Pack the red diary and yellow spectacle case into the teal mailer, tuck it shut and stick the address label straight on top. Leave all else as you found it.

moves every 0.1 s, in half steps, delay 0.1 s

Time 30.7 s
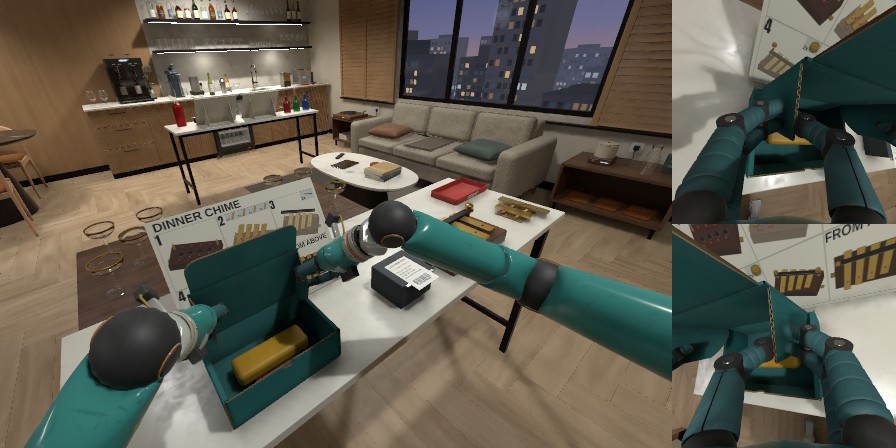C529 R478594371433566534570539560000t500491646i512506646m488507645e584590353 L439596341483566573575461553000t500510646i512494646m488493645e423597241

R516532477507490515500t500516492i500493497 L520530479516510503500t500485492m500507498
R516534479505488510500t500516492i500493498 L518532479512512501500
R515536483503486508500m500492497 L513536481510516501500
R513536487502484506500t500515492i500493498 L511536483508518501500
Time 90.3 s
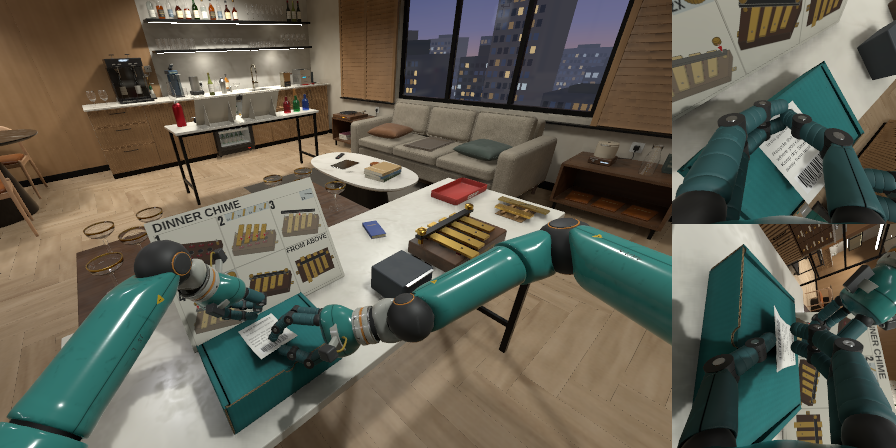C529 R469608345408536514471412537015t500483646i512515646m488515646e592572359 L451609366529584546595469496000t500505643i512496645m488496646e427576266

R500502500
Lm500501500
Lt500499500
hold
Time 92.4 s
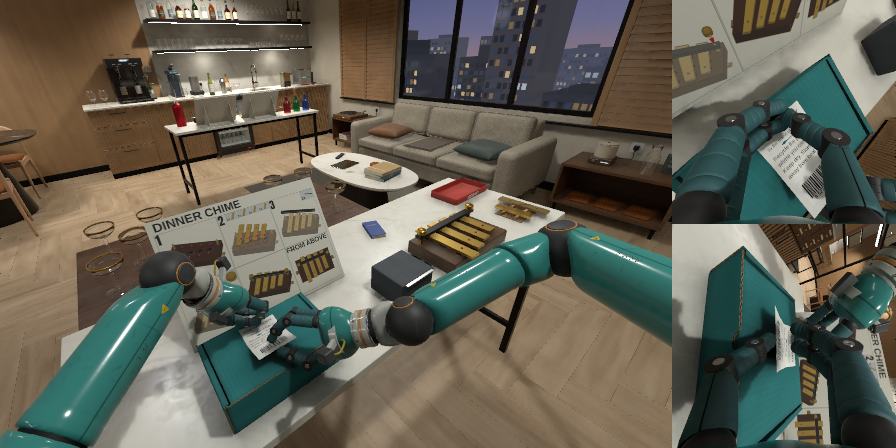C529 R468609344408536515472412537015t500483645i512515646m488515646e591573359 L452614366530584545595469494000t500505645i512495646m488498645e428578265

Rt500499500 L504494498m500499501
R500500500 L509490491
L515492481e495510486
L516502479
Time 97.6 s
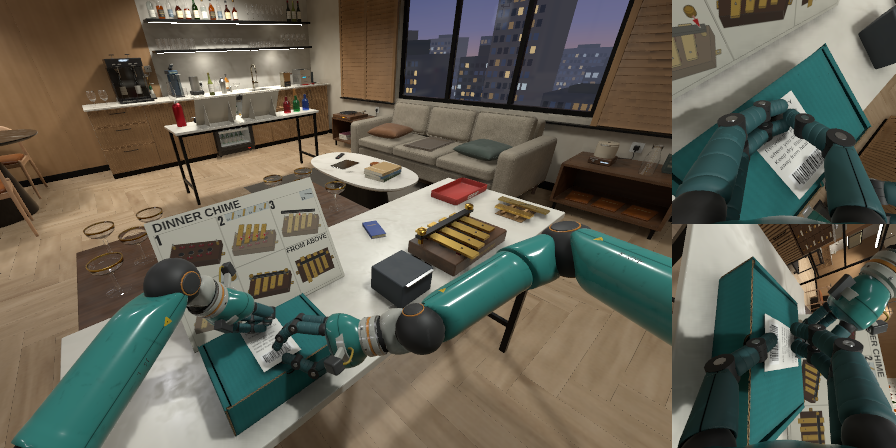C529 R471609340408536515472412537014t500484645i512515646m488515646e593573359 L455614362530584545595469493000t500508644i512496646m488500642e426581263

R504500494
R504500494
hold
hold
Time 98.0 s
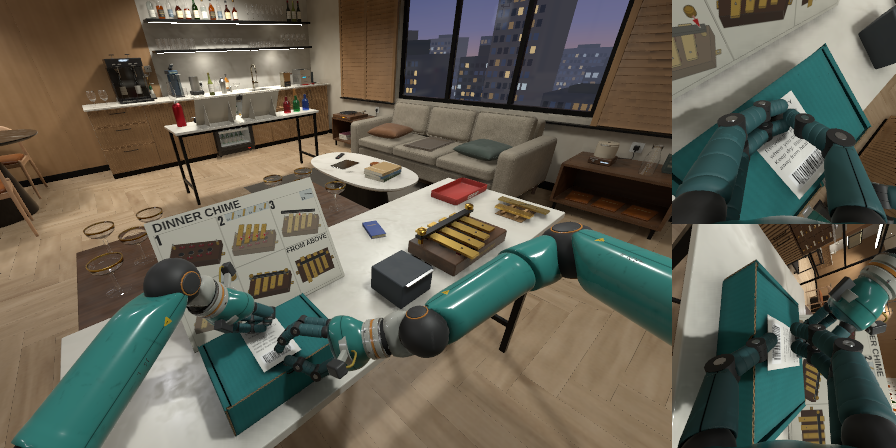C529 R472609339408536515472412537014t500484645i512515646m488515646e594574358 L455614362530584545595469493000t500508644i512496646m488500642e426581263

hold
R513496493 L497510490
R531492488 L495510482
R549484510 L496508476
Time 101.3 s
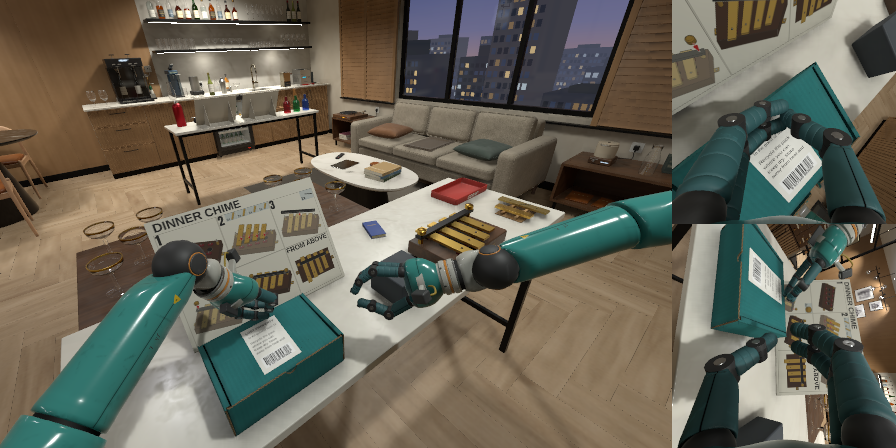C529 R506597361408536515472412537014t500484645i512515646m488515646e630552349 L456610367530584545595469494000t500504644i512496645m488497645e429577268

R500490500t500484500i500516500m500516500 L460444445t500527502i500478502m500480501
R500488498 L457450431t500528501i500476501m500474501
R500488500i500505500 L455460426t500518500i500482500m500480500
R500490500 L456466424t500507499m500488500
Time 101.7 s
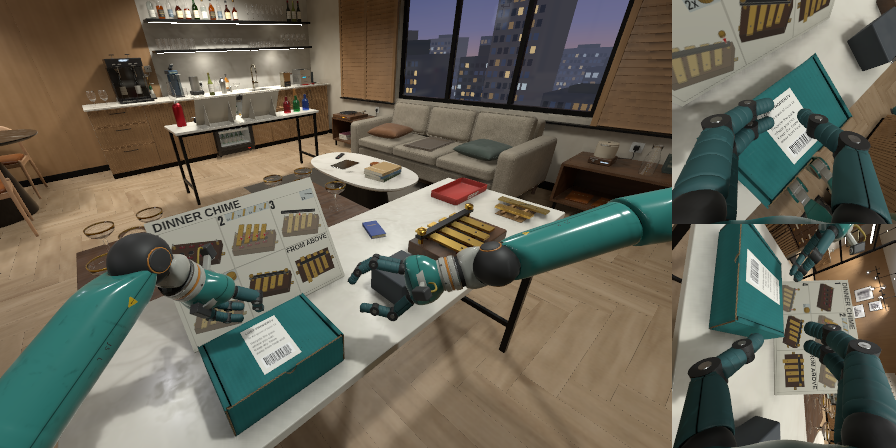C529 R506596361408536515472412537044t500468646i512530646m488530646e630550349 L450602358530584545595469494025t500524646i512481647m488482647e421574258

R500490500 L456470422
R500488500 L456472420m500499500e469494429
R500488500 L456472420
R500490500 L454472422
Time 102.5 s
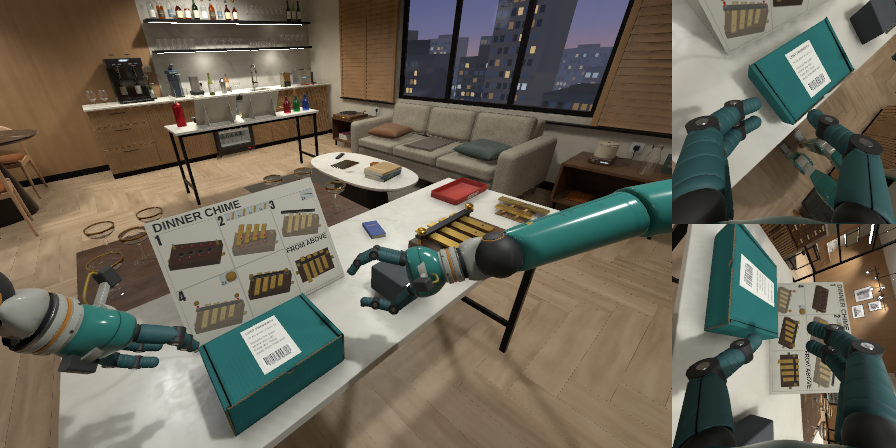C529 R506591361408536515472412537049t500466645i512533646m488533646e630546349 L432589326531584545595469494051t500535645i512467647m488466647e409569231

hold
hold
hold
hold
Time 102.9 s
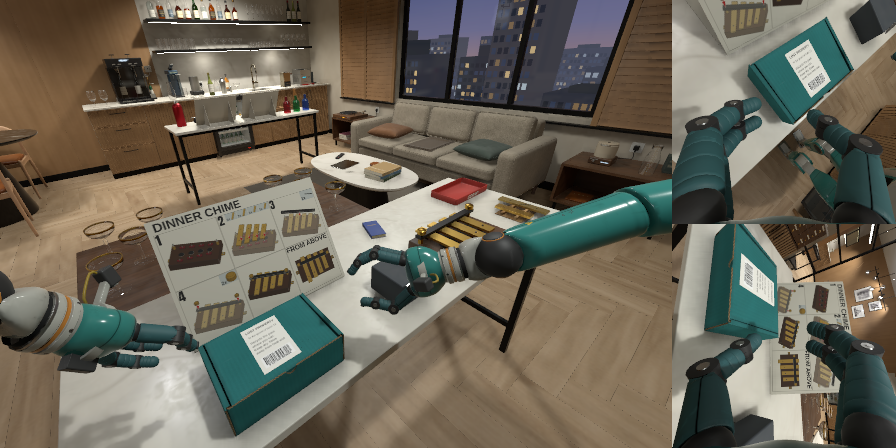C529 R506591361408536515472412537049t500466645i512533646m488533646e630546349 L432589326531584545595469494050t500534646i512467647m488467647e409569231

hold
hold
hold
hold
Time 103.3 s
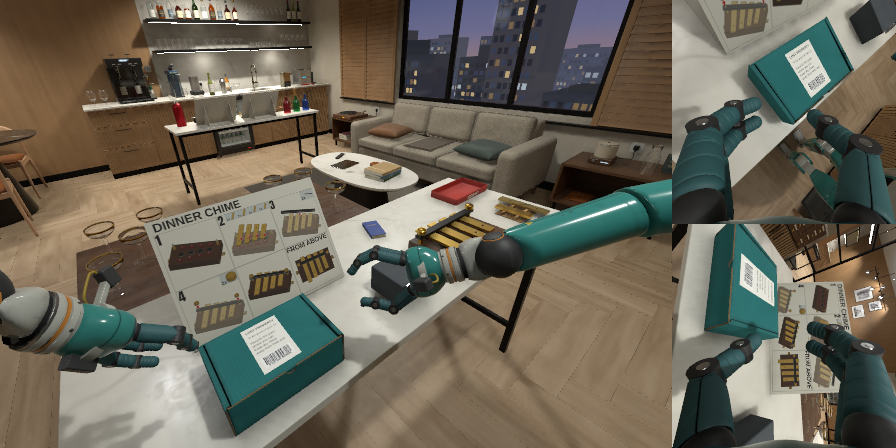C529 R506591361408536515472412537049t500466645i512533646m488533646e630546349 L432589327531584545595469494050t500534646i512467647m488467647e409569231

done
